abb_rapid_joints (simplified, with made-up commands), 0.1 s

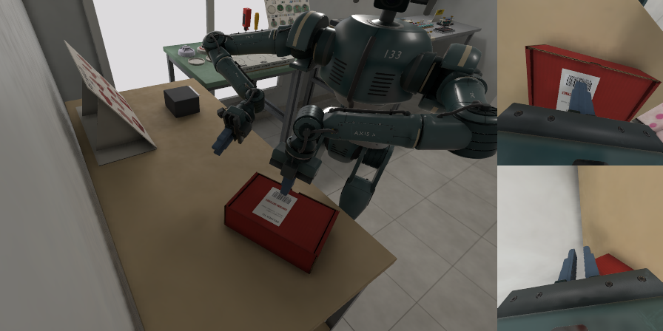R joints 57 70 -88 135 -13 -62 4, 477 -242 138, 94 5 -34, -34 -1 -94, 14. L joints 94 12 -101 86 94 -76 76, 469 -19 109, 3 -7 -100, -5 100 -7, 0. Torso joints 392. Base. Camera 958 153 620, -65 -39 -66, -57 82 8
T_ROB_R: MoveAbsJ [57.5,70.3,-88.3,134.9,-12.5,-62.1,4.2], v10, fine, tool0;
T_ROB_R: g_MoveTo 14.5;
T_ROB_L: MoveAbsJ [94.1,11.8,-101.0,85.7,94.2,-75.7,76.5], v10, fine, tool0;
T_ROB_L: g_MoveTo 0.0;
Set_torso [392.1];
Set_base [0.0,0.0,0.0];

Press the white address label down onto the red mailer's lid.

T_ROB_R: MoveAbsJ [57.5,70.3,-88.3,134.9,-12.5,-62.2,4.2], v10, fine, tool0;
T_ROB_R: g_MoveTo 54.5;
T_ROB_L: MoveAbsJ [97.8,14.7,-99.2,90.1,95.4,-79.0,77.9], v200, fine, tool0;
T_ROB_L: g_MoveTo 40.0;
